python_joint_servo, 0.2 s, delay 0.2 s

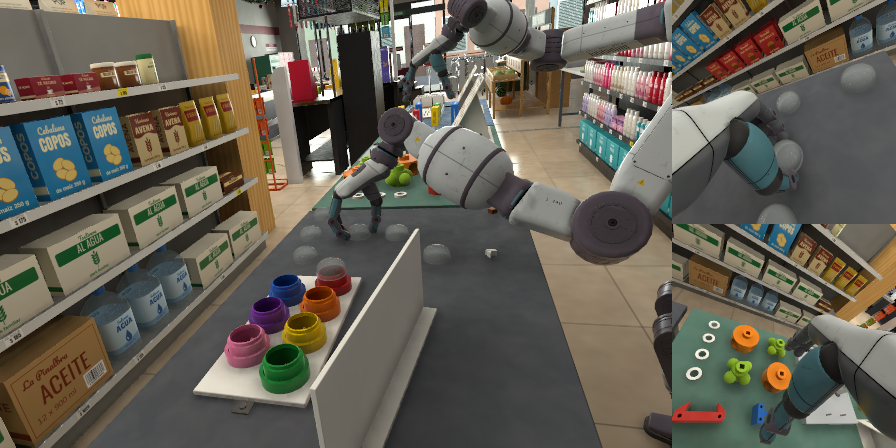R joints 104 22 -67 102 47 -98 67, 763 58 271, 0 0 -100, 100 0 0, 119, tips 21 -14 152, 30 130 154, 6 130 155. L joints 45 36 -2 98 10 -92 45, 739 531 21, -1 0 -100, -71 -71 0, 48, tips 21 -24 153, 30 -93 154, 6 -91 154. Torso joints 466. Base. Camera 179 1320 402, 58 -73 -35, -80 -58 -12
right.servo_j([1.808, 0.382, -1.175, 1.772, 0.821, -1.712, 1.175])
right.gripper.move(0.119)
right.move_thumb(0.021, -0.014, 0.152)
right.move_index(0.030, 0.130, 0.154)
right.move_middle(0.006, 0.130, 0.155)
left.servo_j([0.794, 0.630, -0.031, 1.719, 0.183, -1.603, 0.782])
left.gripper.move(0.048)
left.move_thumb(0.021, -0.024, 0.153)
left.move_index(0.030, -0.093, 0.154)
left.move_middle(0.006, -0.091, 0.154)
torso.move(0.466)
base.move(0.000, 0.000, 0.000)

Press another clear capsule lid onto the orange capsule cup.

right.servo_j([1.809, 0.381, -1.175, 1.773, 0.821, -1.713, 1.176])
left.servo_j([0.805, 0.666, 0.004, 1.742, 0.233, -1.632, 0.736])
left.gripper.move(0.032)
left.move_thumb(0.022, -0.028, 0.153)
left.move_index(0.030, -0.088, 0.154)
left.move_middle(0.006, -0.090, 0.154)
